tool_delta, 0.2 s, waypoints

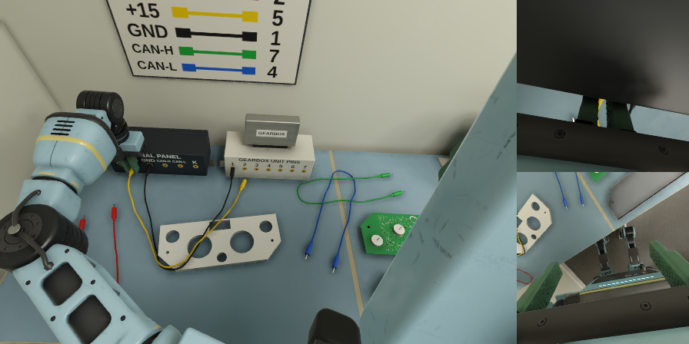R 273 223 157, 0 100 0, 93 0 -36, 110. L -320 611 472, 1 100 -1, 100 -1 -2, 11. Base. Camera 662, 4 79 61, 100 -5 0

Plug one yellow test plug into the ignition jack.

R502499501500500500500 L516500500500503500489 B500500500
